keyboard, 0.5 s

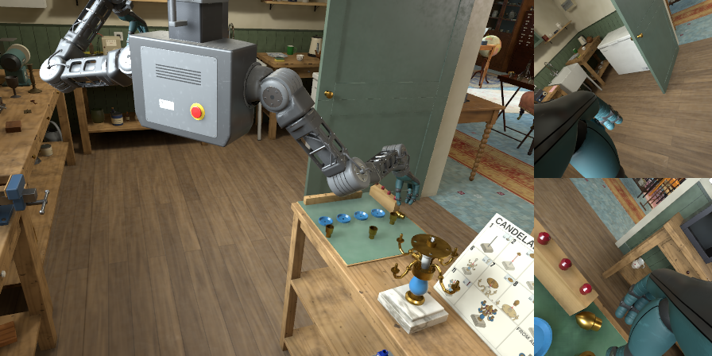R 585 760 1337, 2 97 -24, 87 10 48, 38, tips 15 21 124, 24 73 125, 6 73 126, -10 40 66. L -498 290 1666, 0 100 0, -43 0 -90, 96, tips 15 12 123, 21 -106 124, 4 -106 125, -13 -107 122. Base. Camera 861, 3 46 89, 100 -6 0

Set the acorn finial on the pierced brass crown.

R> d5 f11 w20 k1 q2
